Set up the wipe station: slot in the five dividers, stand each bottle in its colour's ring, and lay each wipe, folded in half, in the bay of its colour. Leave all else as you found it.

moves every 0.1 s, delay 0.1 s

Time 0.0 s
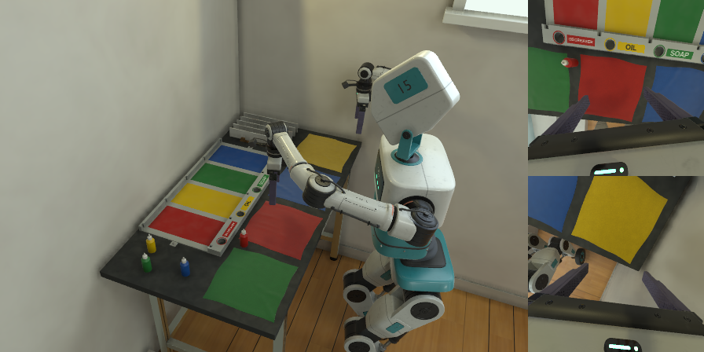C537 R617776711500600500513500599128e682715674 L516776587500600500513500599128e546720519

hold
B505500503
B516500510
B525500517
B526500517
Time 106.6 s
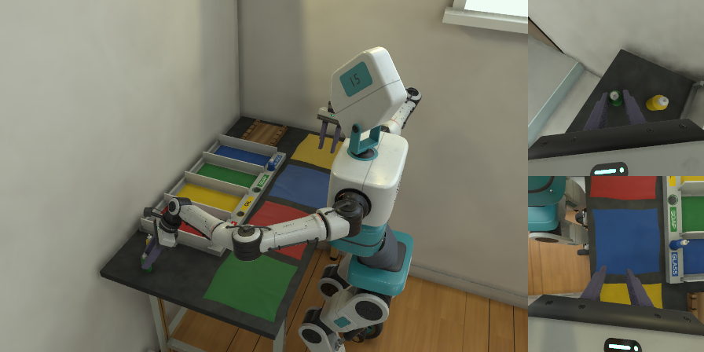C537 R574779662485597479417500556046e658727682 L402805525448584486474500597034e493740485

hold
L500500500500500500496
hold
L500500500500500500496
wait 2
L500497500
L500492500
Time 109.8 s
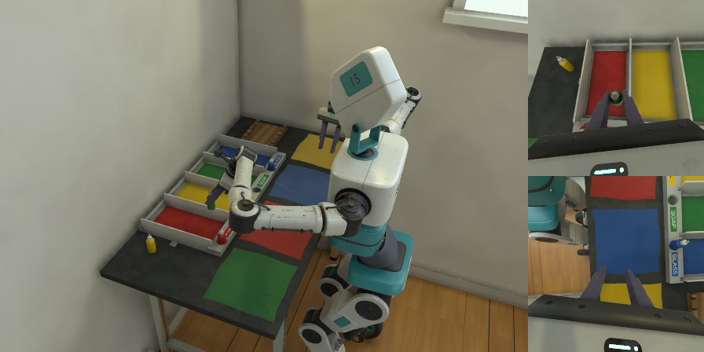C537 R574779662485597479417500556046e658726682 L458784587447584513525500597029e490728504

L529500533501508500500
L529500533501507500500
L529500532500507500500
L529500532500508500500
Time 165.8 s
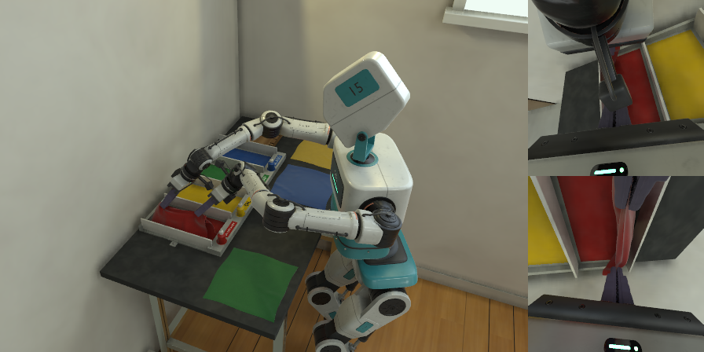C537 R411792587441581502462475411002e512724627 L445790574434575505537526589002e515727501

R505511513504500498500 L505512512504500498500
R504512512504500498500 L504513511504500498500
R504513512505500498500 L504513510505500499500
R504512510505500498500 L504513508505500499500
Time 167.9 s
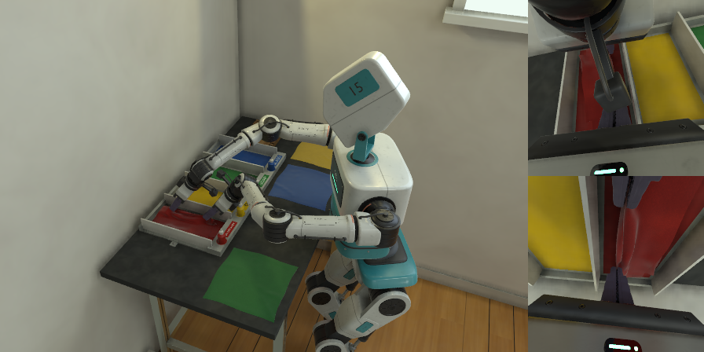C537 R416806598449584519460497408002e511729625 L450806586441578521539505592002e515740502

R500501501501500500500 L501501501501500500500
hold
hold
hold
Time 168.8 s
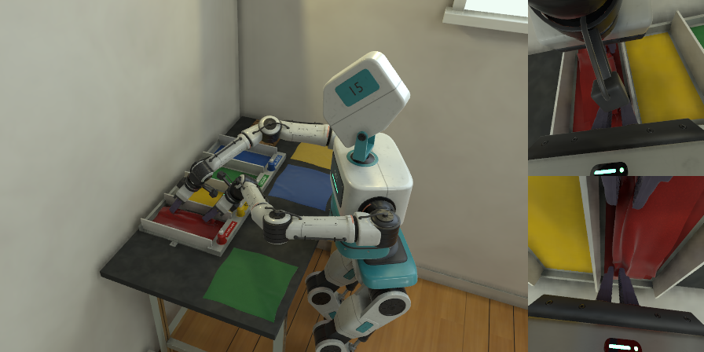C537 R416806599449584520460498408016e511729624 L450806586441578522539504592016e515740502

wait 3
R500497499 L500497500
R500492499 L500492499
R501485499 L501485498e499488498
R501479499 L502479498
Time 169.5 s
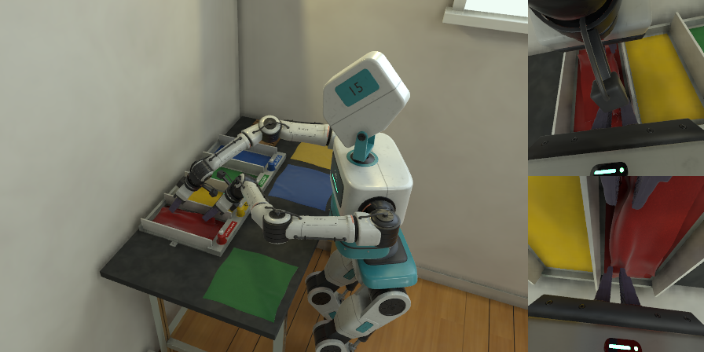C537 R416804598449584520460498408016e512728625 L450804585441578522539504592016e515737501

R501476498e502486500 L501476498
R501477497e503485499 L501477498
R501479497 L501479498
R501482498 L501482498
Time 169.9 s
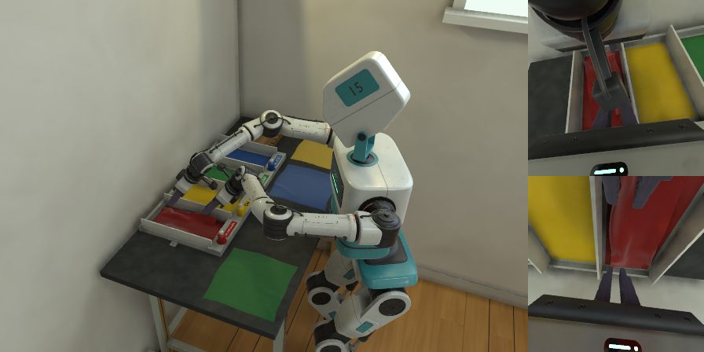C537 R417794597449584520460497408016e513722625 L451794585441578522539504592016e515732499

R501488499 L500488499
R500492500 L500493499
hold
hold
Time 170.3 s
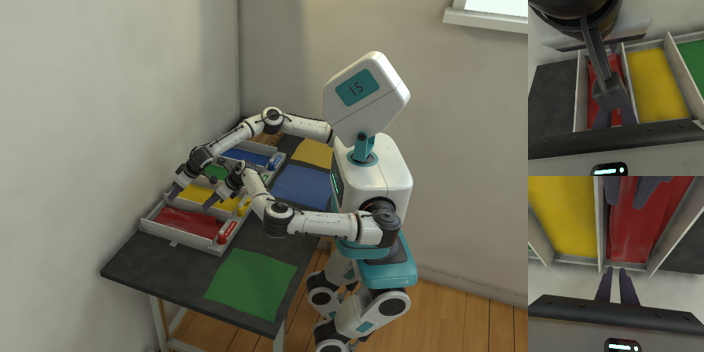C537 R417789597449584520460498408016e513720625 L451789584441578522539504592016e515730498

hold
R501503500 L501502501
R501506501501500499503 L502504501501500499500
R501511503502500499500 L504508501501500498500
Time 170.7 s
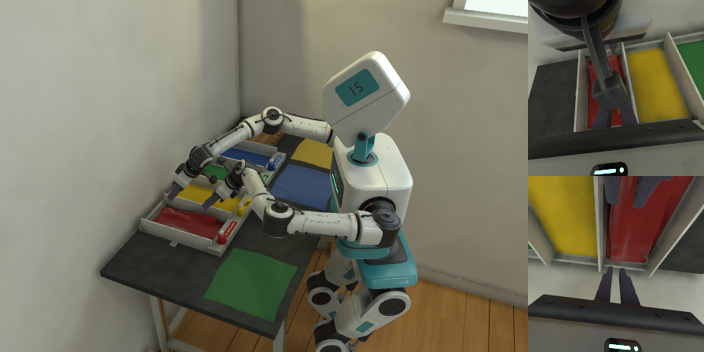C537 R417790597449584520460498408016e513721625 L452790584441578522539503592016e515731498

R501515503503500499500 L505512500501500497500
R501517503504500499500 L505514500502500497500
R502517504504500498500 L505514500502500497500
R502516504504500498500 L505513500502500497500
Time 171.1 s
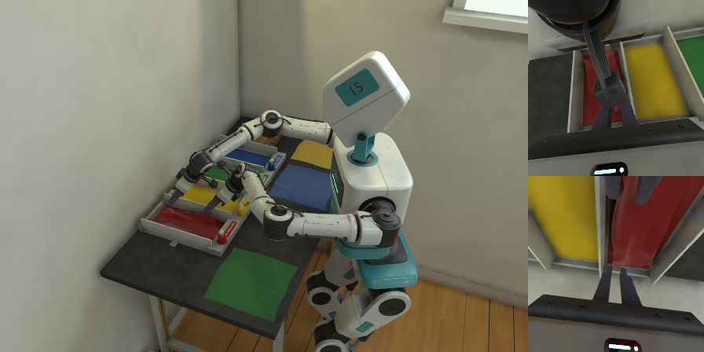C537 R418796598451584524461503408019e512725622 L454795584444580524539500592016e515734497

R502516504504500499503 L506513501502500497500
R501515503504500499500 L505512501501500497500e500504500
R501513503503500499500 L504510500501500498500e500501499
R501509502502500499500 L503507500
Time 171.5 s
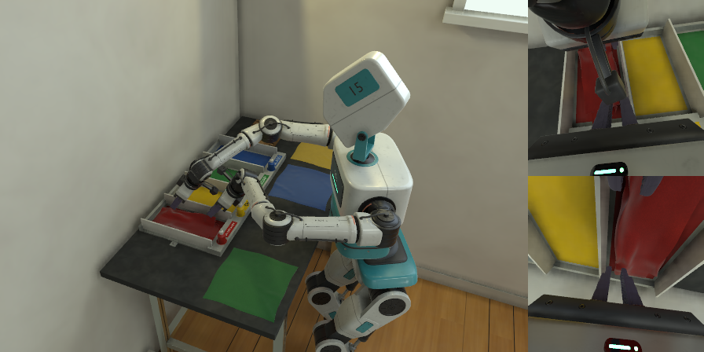C537 R418804600453583529461510409022e511728620 L456801585448582526539496592016e515736497

R500505501 L502504500500500499500
hold
R501501500
hold
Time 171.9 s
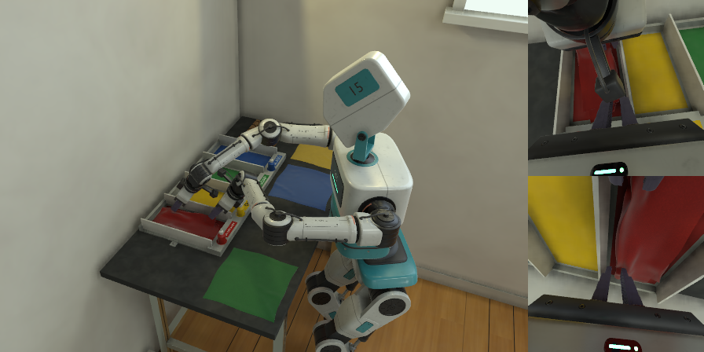C537 R418805600453583530461511409022e511729619 L457802585449582526539495592016e515737497

R500500501
hold
hold
R500504499 L499503500
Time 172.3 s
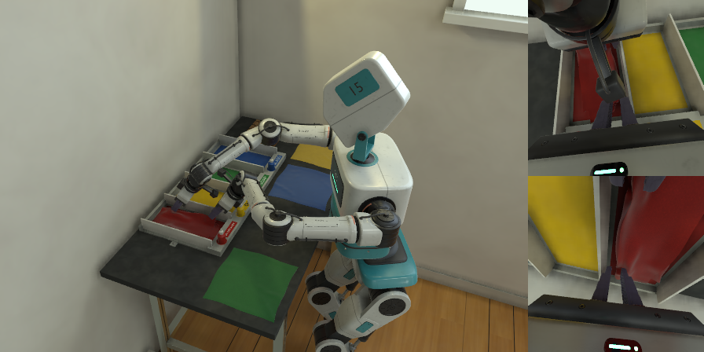C537 R419805601453583530461511409022e511729620 L457802585449582526539495592016e515737497

R499507499 L499506499
R499509498 L499507499
R499507498 L498506499
R500504499
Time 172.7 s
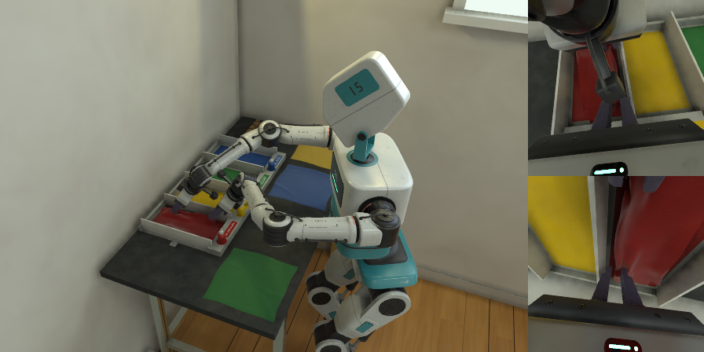C537 R418808600453583530461511409022e511732618 L456804584449582526539495592016e515738497

R500502500 L500501499
hold
hold
hold
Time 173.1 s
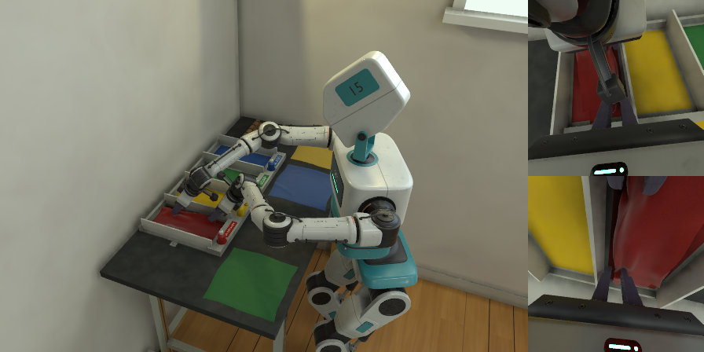C537 R418809600453583530461511409022e511732618 L456805584449582526539495592016e515738497

hold
hold
hold
hold
R500501500
R500502500500500500478 L500500500500500500484
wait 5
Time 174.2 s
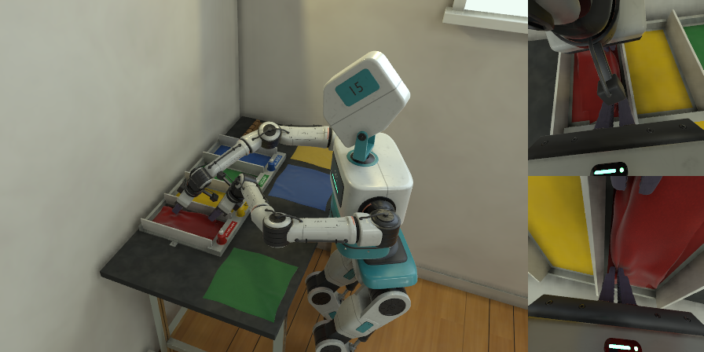C537 R418809600453583530461511409002e511732618 L456805584449582526539495592002e515738497

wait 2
R500498500 L499498500
R500494499499500500500 L499495499
R499487498498500501500e501489503 L499489497
R499481496497500501500e502486505 L499485495
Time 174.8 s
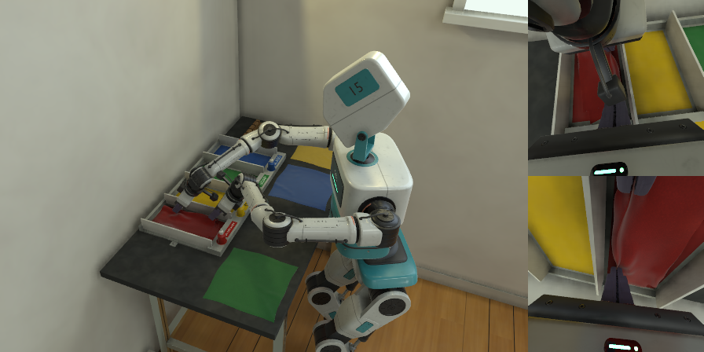C537 R418807599453583529461509409002e511730619 L456802584449582526539495592002e515737496

R498479495496500501500e501487504 L499483494499500500500
R498480495496500501500 L498484493
R498481493497500501500 L497484492498500501500
R498481491498500501500 L498484491
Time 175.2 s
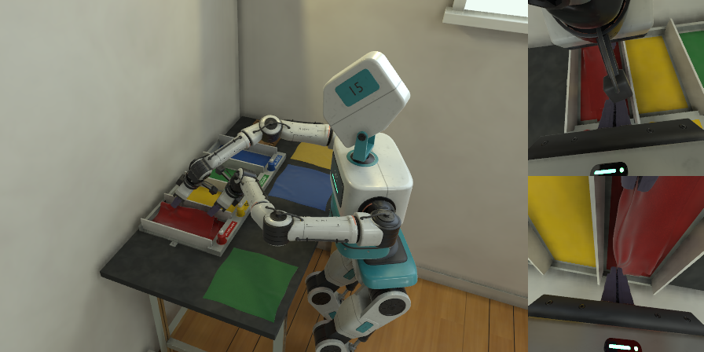C537 R418799597451584525461504408002e512725621 L455796581449582524539497592002e515733494

R497482490499500501500 L498484491499500500500
R497483490499500501500 L497485489498500500500
R497482489498500501500 L496486489498500501500
R497482489498500501500 L497485489498500501500
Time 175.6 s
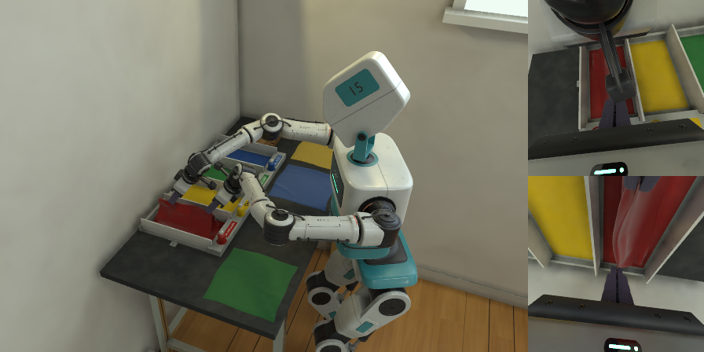C537 R416791593450584523461502408002e512722618 L454789576448582523539499592002e515729490

R496483489498500501500 L497485488498500501500
R496484487498500501500 L496486488498500501500e502488494
R496484487497500501500 L496486488497500501500
R496484487497500501500 L496486487497500501500
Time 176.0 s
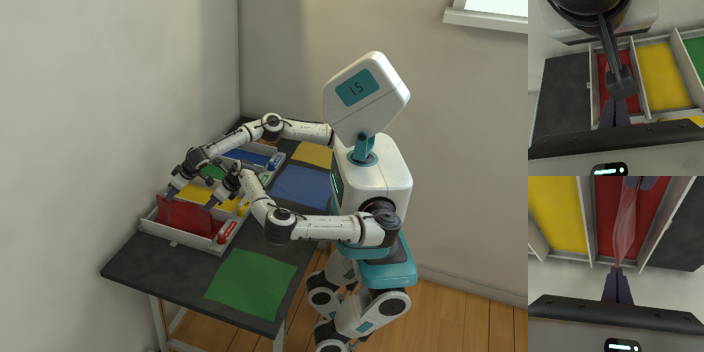C537 R415783588449584520460498408002e512721613 L452782571446582520539503592002e516725488

R496484488497500502500 L496485487497500501500
R495484487497500502500 L496486487497500501500
R495485489497500502500 L496487489497500501500
R496488491497500501500 L496489490497500501500
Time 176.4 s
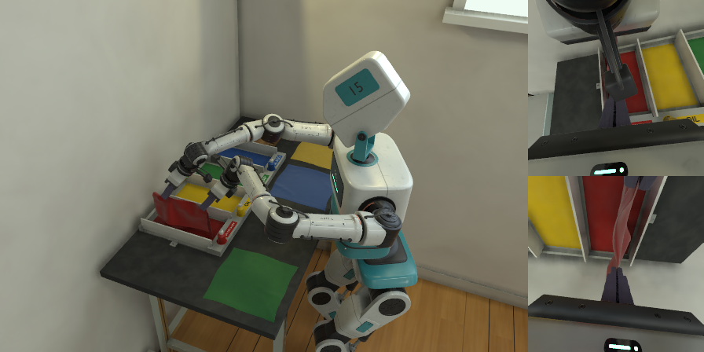C537 R413776582448584516461493408002e513720609 L450776566445582517539508592002e517722485

R497491493498500501500 L497492493
R499495496499500501500 L498495496499499501500
R499498498 L499497498
R499499500 L500499500499500500500
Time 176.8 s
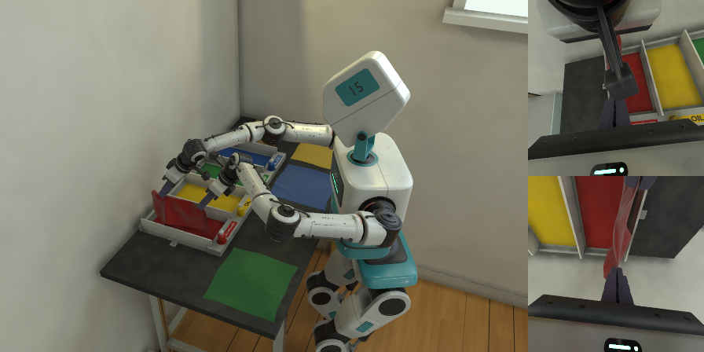C537 R412773579446583514461490409002e513720607 L449773563444582514538510592002e517720485

hold
hold
hold
hold
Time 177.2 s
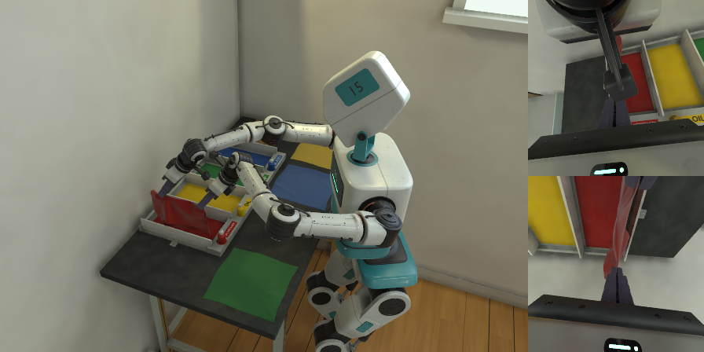C537 R412773579446583514461490409002e513720607 L449773563444582514538511592002e517720485

hold
hold
hold
hold
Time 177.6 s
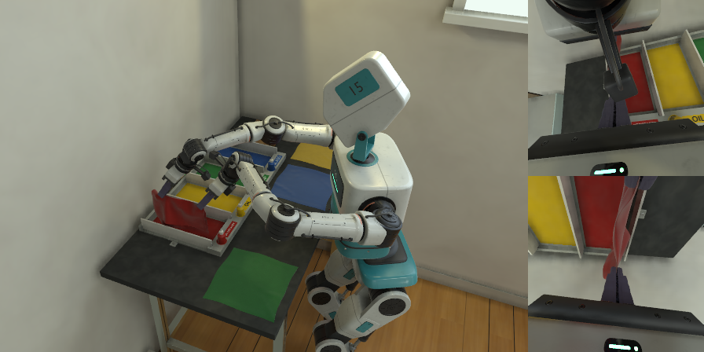C537 R412773579446583514461490409002e513720607 L449773563444582514538511592002e517720485

hold
hold
hold
hold
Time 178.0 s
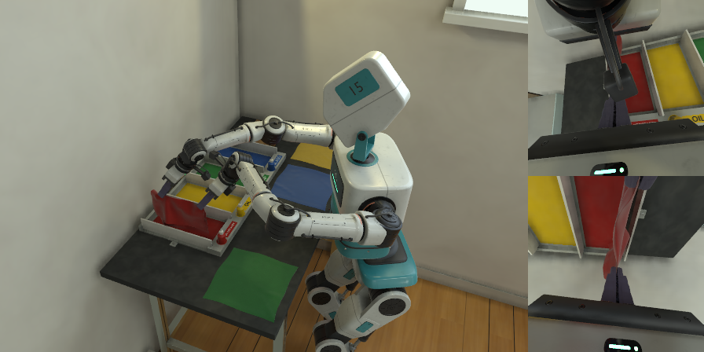C537 R412773579446583514461490409002e513720607 L449773563444582514538511592002e517720485

hold
hold
hold
hold
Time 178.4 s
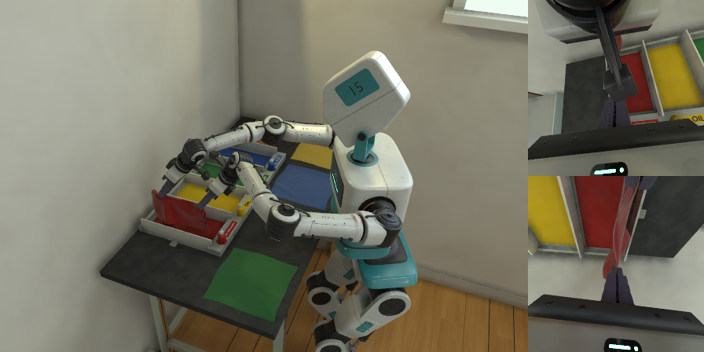C537 R412773579446583514461490409002e513720607 L449773563444582514538511592002e517720485

hold
hold
hold
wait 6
R499500498 L500500499
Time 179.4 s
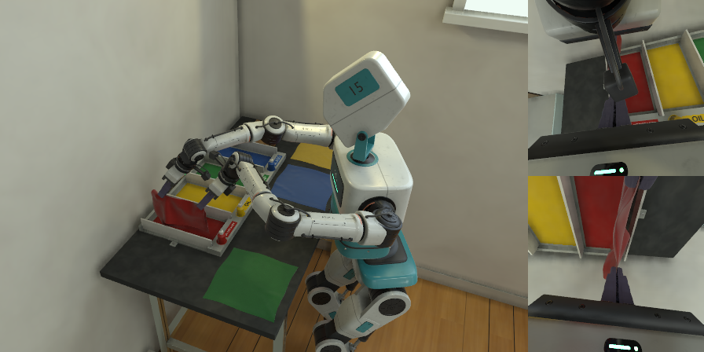C537 R412773579446583514461490409002e513720607 L449773563444582514538511592002e517720485

R498500496 L499501497
R497499493 L498501495
R496499491 L497502493
R496500491 L497502492
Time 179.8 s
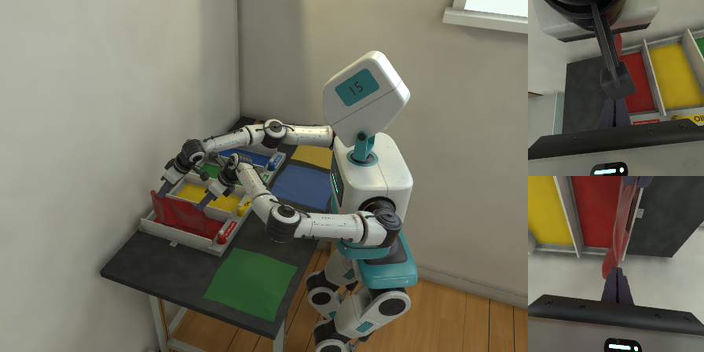C537 R410772577447583514461490409002e514722600 L448773561444582514538511592002e518721483

R497500494e507512470 L497502492
R499500498e504507482 L498501494
Re503502494 L499500498
hold
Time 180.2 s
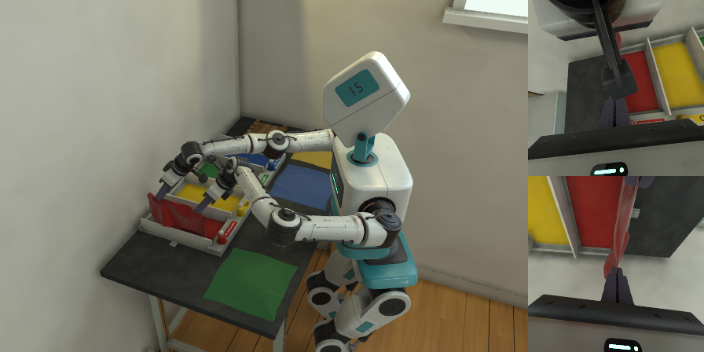C537 R410772575446583515461491409002e516726592 L447774559444582514538511592002e518721482

hold
hold
hold
hold
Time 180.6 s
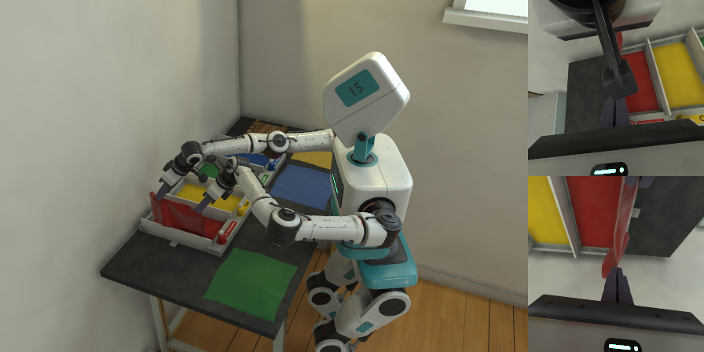C537 R410772575446583514461490409002e516726592 L447774559444582514538511592002e518721482

Re501503496
hold
hold
hold
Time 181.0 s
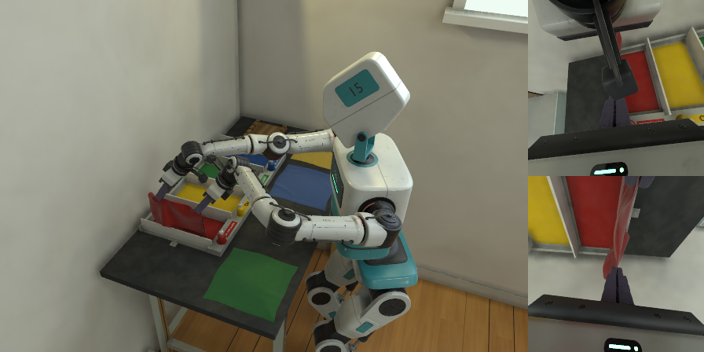C537 R410772575446583514461490409002e516727591 L447774559444582514538511592002e518721482

hold
hold
hold
hold
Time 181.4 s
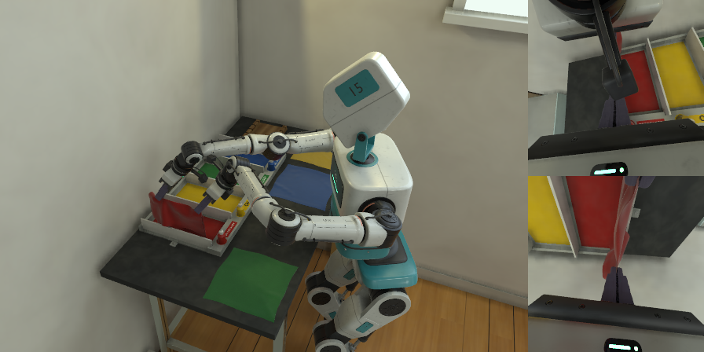C537 R410772575446583514461490409002e516727591 L447774559444582514538511592002e518721482

hold
R500501501499500500500e496491512 L500501500
R500503501498500500500e495486525 L500503501499500501500
R500505502496500501500e494484532 L501505502497501502500
R500506501494500502500 L501507503496501502500
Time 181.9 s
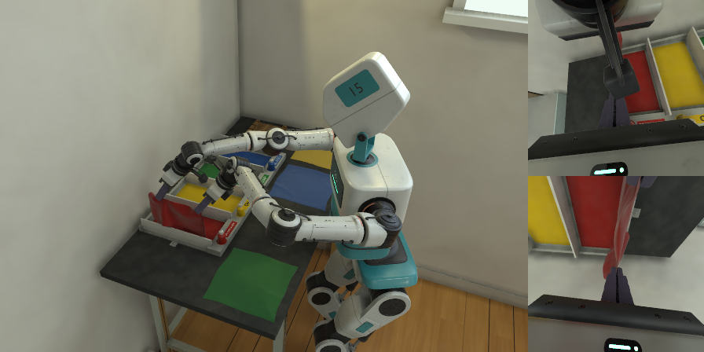C537 R410773575446583513461489409002e514722600 L447775559443581513539512591002e518721482

R501507503494499502500 L501508503495500502500
R501506504495499502500 L501508503495500502500
R501506505495500501500 L501506504495500502500
R502507505495500501500 L502506505496500502500
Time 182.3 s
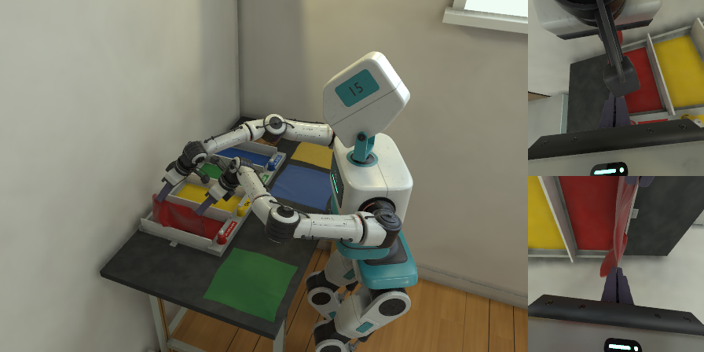C537 R410776577443582506462480410002e513717611 L448778560441580508539520590002e517722487

R502507505496500501500 L502506505496500502500
R501506505496500501500 L502506505496500502500
R501506503497500501500 L501505504
R501505503498500501500 L501505504498500500500
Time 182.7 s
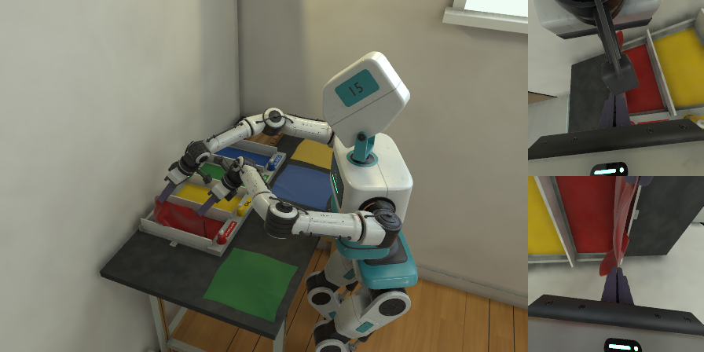C537 R411780579442581501462474411002e513716618 L449781563438579503538526589002e516722490

R501504502 L500504502
R501502503499500500500 L500502502499500501500
R500501501
hold
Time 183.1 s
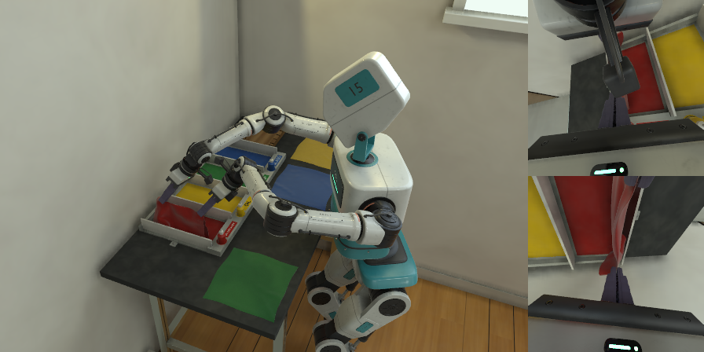C537 R411781580441581500462472412002e514716621 L449782564438578502538528588002e516723492

hold
hold
hold
hold
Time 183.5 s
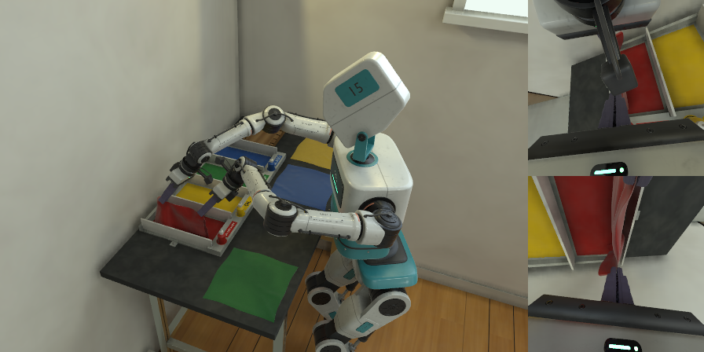C537 R411781580441581500462472412002e514716620 L449782564438578502538528588002e516723492

hold
hold
hold
hold
